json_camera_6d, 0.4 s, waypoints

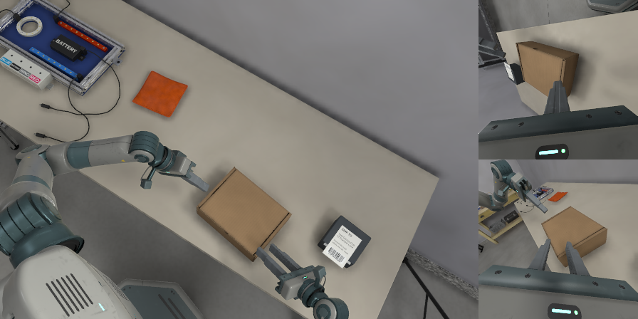R 81 267 1250, -58 -46 68, 78 -8 62, 40. L -110 85 1336, 57 46 68, -75 -6 66, 0. Base. Camera 2209, 8 -40 -91
{"right": {"position": [0.081, 0.267, 1.250], "rotation": [0.229, -0.887, -0.402, 0.782, -0.078, 0.618], "gripper": 0.040}, "left": {"position": [-0.110, 0.085, 1.336], "rotation": [-0.347, 0.885, -0.310, -0.746, -0.060, 0.663], "gripper": 0.000}, "base": [0.000, 0.000, 0.000]}

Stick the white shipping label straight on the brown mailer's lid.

{"right": {"position": [0.152, 0.296, 1.263], "rotation": [0.579, -0.811, -0.086, 0.505, 0.273, 0.819], "gripper": 0.040}, "left": {"position": [-0.089, 0.075, 1.327], "rotation": [0.025, 0.788, -0.615, -0.800, 0.384, 0.460], "gripper": 0.000}, "base": [0.000, 0.000, 0.000]}
